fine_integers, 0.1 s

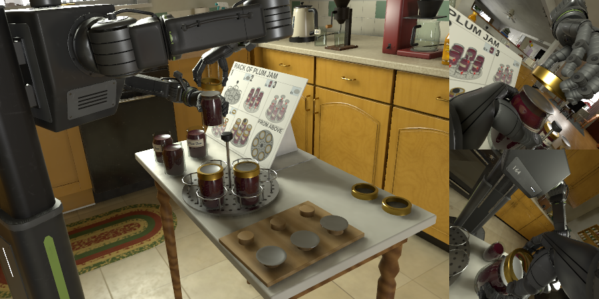R 465 -65 272, 0 19 -98, -77 63 12, 60, tips 13 4 104, 17 76 106, 3 77 105, -10 73 102, -23 72 92. L 462 -64 195, -63 -75 -18, -77 64 -1, 57, tips 12 -2 105, 18 -72 105, 3 -73 106, -11 -75 102, -23 -75 91. Base. Camera -354 -848 532, 68 62 -39, 65 -75 -7
46512,-6500,27160,-12960,27578,2654,6010,1304,370,10443,1744,7567,10554,341,7715,10513,-1033,7331,10237,-2294,7210,9191,46171,-6421,19520,7558,-16315,6366,5736,1216,-231,10527,1777,-7184,10542,318,-7271,10560,-1084,-7456,10249,-2289,-7506,9142,0,0,0

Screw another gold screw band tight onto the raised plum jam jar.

46550,-6473,27096,-12954,27577,2655,4503,1364,2371,10336,1671,6654,10559,322,6987,10521,-990,7035,10238,-2294,7213,9190,46158,-6423,19602,7565,-16329,6362,4214,1176,-4334,10024,1809,-4875,10236,310,-5941,10366,-1059,-6658,10223,-2173,-6906,9272,-2,9,0
